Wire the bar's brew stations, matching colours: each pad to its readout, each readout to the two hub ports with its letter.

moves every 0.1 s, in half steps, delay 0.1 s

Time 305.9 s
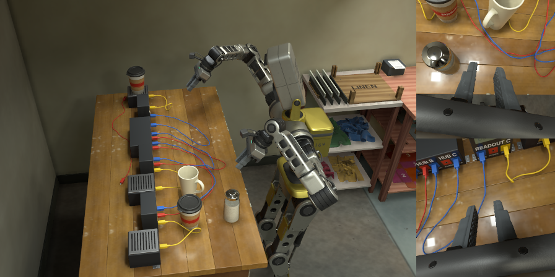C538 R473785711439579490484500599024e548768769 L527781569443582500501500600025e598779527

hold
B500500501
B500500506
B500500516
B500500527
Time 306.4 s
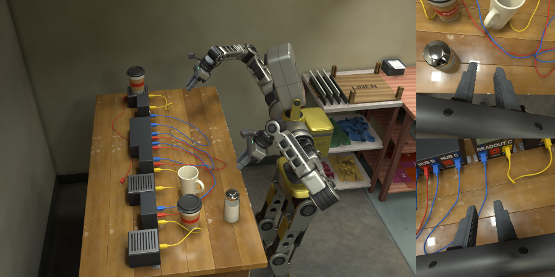C538 R472785709439579489482500598024e546768768 L528781567443582499499500600025e601779526

R499500497 L501500498 B500500537
B500500546
B500500555
R499500497500498500500 L501500498 B500500562
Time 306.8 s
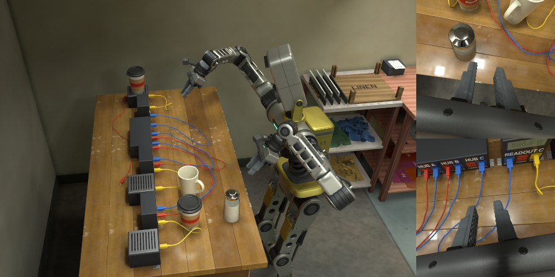C538 R466785690441579481469500595024e531768759 L541781558443582491485500599025e619779528

B500500568
B500500573
B500500576
L502500501 B500500577
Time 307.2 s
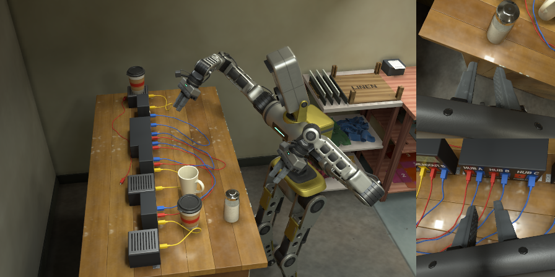C538 R462785659447579468448500585024e510768741 L565781547447582479464500593025e647779535

B500500578
B500500577
B500500574
B500500569
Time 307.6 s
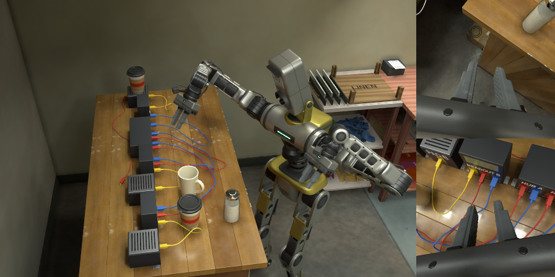C538 R466785622458579455427500569024e492768717 L594781541454582466441500581025e674779549

B500500564
B500500557
L498500499 B500500549
R499500502 B500500540
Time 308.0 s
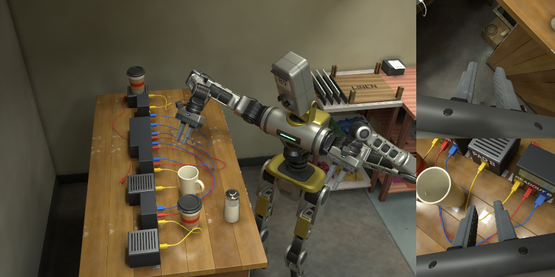C538 R473785600466579449417500556024e483768696 L614781541460582459428500570025e692779563

B500500531
B500500520
R499498502 L497500501 B500500510
R498500503500502500500
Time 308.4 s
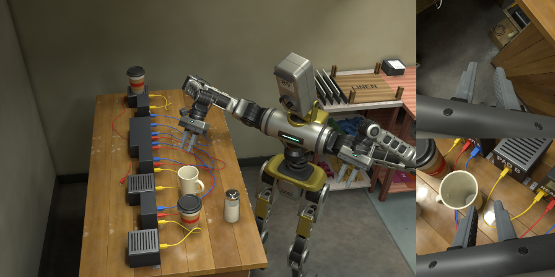C538 R476784594468579447414500551024e480768688 L619781542463582457425500566025e698779570

hold
hold
hold
R487504513501504498503
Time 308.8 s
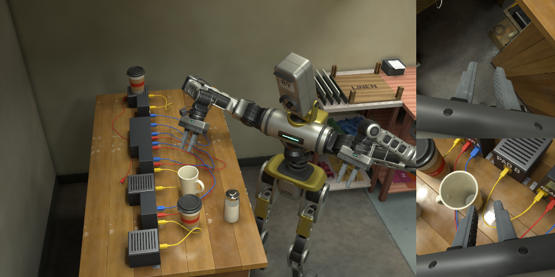C538 R476785594468579447415500552024e480768689 L619781542463582457425500566025e698779569

R469512530504510498500
R441520555508520495500
R418526576509528494500
R407530585510532492500
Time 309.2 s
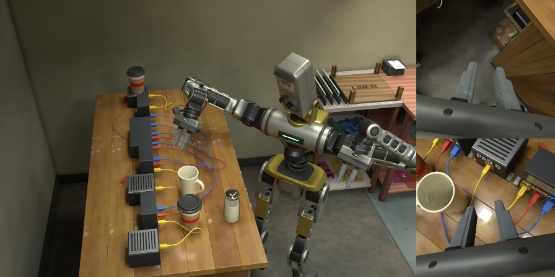C538 R464789605464582456423500563027e480775694 L619781542463582457425500566025e698779569

R405532589511532490500
R407534590509532489503
R407534590509534489500
R408532588509534489500e505522522
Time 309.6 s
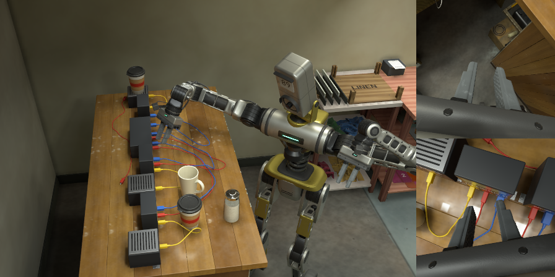C538 R443796625462588471441501581030e480784701 L619781542463582457425500566025e698779570

R408530588509532489500
R408530588508532488500
R409532589508534488500
R408530588505534489500
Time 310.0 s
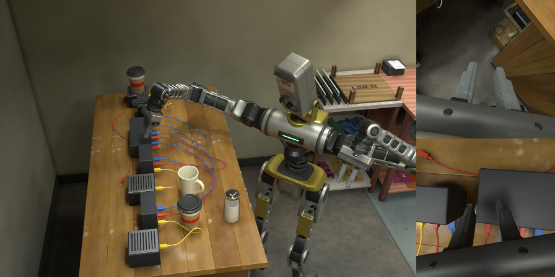C538 R423803645465593485463501593030e480787703 L619781542463582457425500566025e698779570

R409530586505532489500
R410530585505532489500
R417526577504530491500e492466461
R437518557502522494500
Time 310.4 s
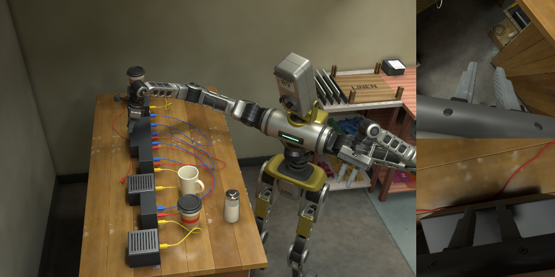C538 R404810664473596496486500599030e478783698 L619781542463582457425500566025e698779570

R458508535501514498500
R480504516501508498500
hold
R498498499
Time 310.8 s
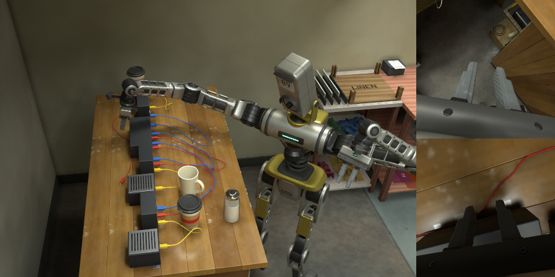C538 R399811669475597498493500600030e478780692 L619781542463582457425500566025e698779569

hold
hold
R499512497501498498500
R501528498500498496500
R502548501500500493500
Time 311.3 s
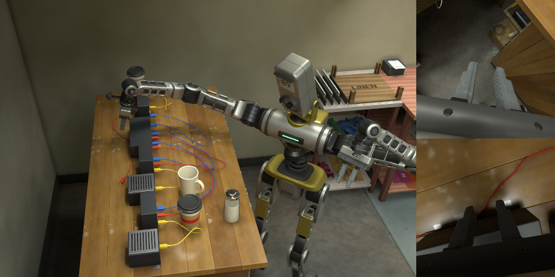C538 R399813668475597498492500600030e477781692 L619781542463582457425500566025e698779569

R502560501501500491500
R500558500501500491500
R500548500
R501530498499500497500
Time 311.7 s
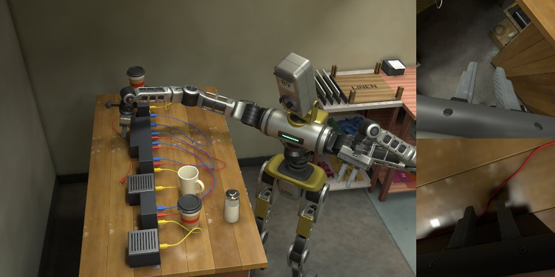C538 R399825668481598499492500600030e476784692 L619781542463582457425500566025e698779569

R502514501
R500504500
hold
hold
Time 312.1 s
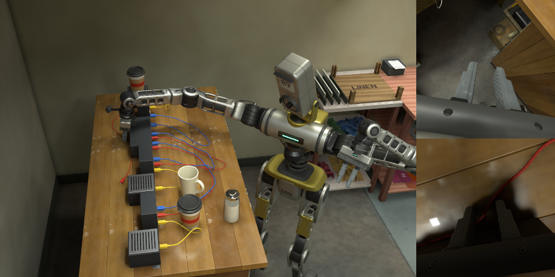C538 R399828668482598498492500600030e476785692 L619781542463582457425500566025e698779569

R500500500500500500476
hold
hold
hold
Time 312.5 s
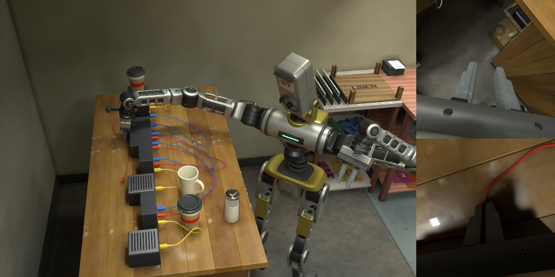C538 R399828668482598498492500600004e476785692 L619781542463582457425500566025e698779569

hold
hold
R500494500
R500486500501500503500
R498470499498502511500
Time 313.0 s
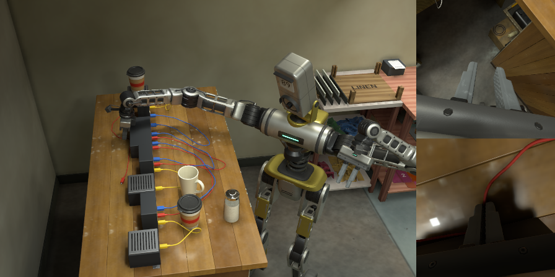C538 R399827668481598499492500600004e476785692 L619781542463582457425500566025e698779569

R499454502495504516500
R501436503489508521500
R500422504480514528500
R498408506472520529500
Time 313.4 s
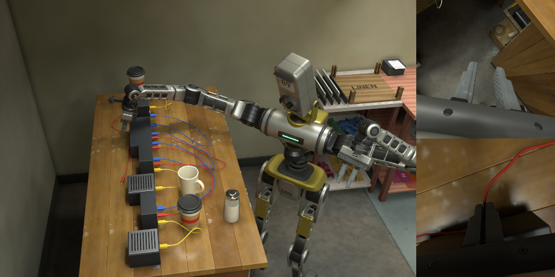C538 R399811669462592490500511599004e479787702 L619781542463582457425500566025e698779569

R498400506464526527500
R498394506456530524500
R499392509451534521500
R499392509449534517500
